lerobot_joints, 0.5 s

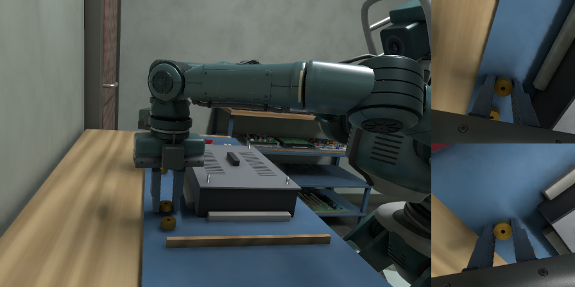R joints 106 13 -109 52 -68 88 -27, 599 -123 29, -1 -1 -100, -89 45 0, 23. L joints 109 12 -117 51 -61 85 129, 603 129 29, -1 0 -100, -99 -11 1, 24. Torso joints 248. Base. Camera 648 643 272, -22 -94 -24, -97 20 10
{"right_j1.pos": 106.0, "right_j2.pos": 13.2, "right_j3.pos": -109.3, "right_j4.pos": 52.0, "right_j5.pos": -68.3, "right_j6.pos": 88.3, "right_j7.pos": -27.4, "right_grip.pos": 21, "left_j1.pos": 108.7, "left_j2.pos": 12.3, "left_j3.pos": -116.7, "left_j4.pos": 50.7, "left_j5.pos": -61.2, "left_j6.pos": 85.5, "left_j7.pos": 129.0, "left_grip.pos": 21, "t1.pos": 248.5, "forward.pos": 0.0, "left.pos": 0.0, "turn_left.pos": 0.0}

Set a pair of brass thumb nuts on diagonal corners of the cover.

{"right_j1.pos": 108.6, "right_j2.pos": 11.9, "right_j3.pos": -104.1, "right_j4.pos": 47.9, "right_j5.pos": -70.2, "right_j6.pos": 95.2, "right_j7.pos": -71.2, "right_grip.pos": 0, "left_j1.pos": 117.4, "left_j2.pos": 12.0, "left_j3.pos": -116.5, "left_j4.pos": 50.0, "left_j5.pos": -56.7, "left_j6.pos": 93.6, "left_j7.pos": 130.1, "left_grip.pos": 0, "t1.pos": 248.8, "forward.pos": 0.0, "left.pos": 0.0, "turn_left.pos": 0.0}
